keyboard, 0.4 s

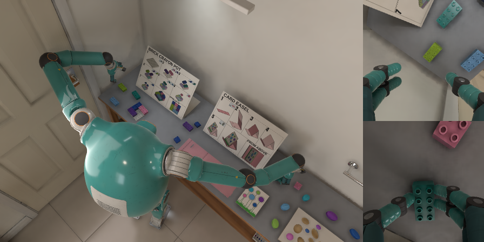R 595 1496 546, 1 100 1, -8 1 -100, 27, tips 0 -22 145, 12 22 146, -12 22 146. L -376 1341 1151, 4 94 34, -25 34 -91, 66, tips 0 42 145, 12 -41 147, -12 -41 146. Base. Camera 2281, 2 85 52, 100 -2 0

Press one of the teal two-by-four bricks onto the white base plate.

R> a3 r74 w1 i1 q10 l1 x15
